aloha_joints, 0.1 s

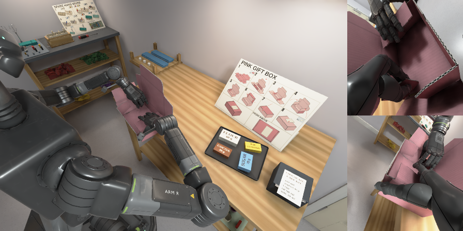R joints 48 49 -60 122 69 -53 -8, 376 -67 860, 6 15 -99, 34 93 16, 92, tips 82 38 107, 27 143 97, -5 145 111, -17 144 97, -40 123 86. L joints 47 35 -41 96 80 -78 -62, 483 123 859, 23 -4 -97, 13 99 -1, 0, tips 15 -38 123, 20 -51 126, 4 -49 123, -12 -46 120, -27 -88 110. Torso joints 275. Base. Camera 12 -473 1530, 56 41 -72, 58 -81 0
[0.826, 0.612, -0.715, 1.671, 1.390, -1.361, -1.078, 0.00, 0.015, -0.038, 0.123, 0.020, -0.051, 0.126, 0.004, -0.049, 0.123, -0.012, -0.046, 0.120, -0.027, -0.088, 0.110, 0.839, 0.851, -1.054, 2.128, 1.198, -0.922, -0.146, 0.95, 0.082, 0.038, 0.107, 0.027, 0.143, 0.097, -0.005, 0.145, 0.111, -0.017, 0.144, 0.097, -0.040, 0.123, 0.086, 0.275, 0.000, 0.000, 0.000]

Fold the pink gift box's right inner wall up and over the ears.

[0.816, 0.607, -0.726, 1.652, 1.385, -1.359, -1.087, 0.00, 0.020, -0.069, 0.108, 0.019, -0.030, 0.116, 0.005, -0.044, 0.120, -0.012, -0.045, 0.119, -0.027, -0.088, 0.109, 0.789, 0.859, -1.055, 2.202, 1.103, -0.898, -0.058, 0.95, 0.082, 0.038, 0.107, 0.027, 0.143, 0.097, 0.006, 0.147, 0.110, -0.018, 0.145, 0.097, -0.040, 0.125, 0.084, 0.275, 0.000, 0.000, 0.000]
